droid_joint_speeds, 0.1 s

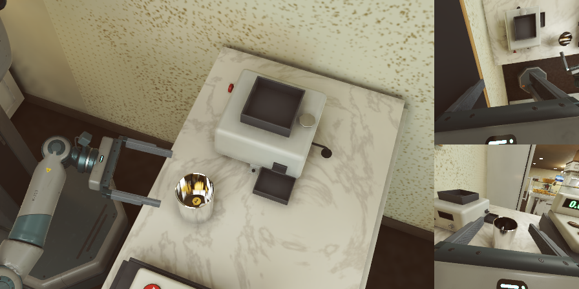R joints 47 27 -92 128 -31 -89 -98, 581 -15 164, 96 20 -20, 21 -98 1, 128. L joints 141 -11 120 84 39 84 124, 562 455 520, 0 0 -100, 0 -100 0, 128. Torso joints 855. Camera 909 -481 1282, -18 47 -86, 93 36 0

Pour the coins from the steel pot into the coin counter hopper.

[-0.05, -0.06, 0.00, -0.57, -0.07, 0.43, 0.27, 0.00, 0.00, 0.00, 0.00, 0.00, 0.00, 0.00, 0.00, 0.00, 0.000]
